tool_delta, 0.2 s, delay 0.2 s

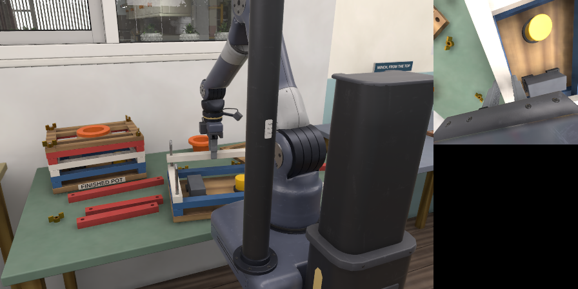R -14 425 1073, 0 100 0, 20 0 -98, 27. Base. Camera 549, 0 34 94, 100 0 0

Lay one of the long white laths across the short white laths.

R500500518500500500510 B500500500
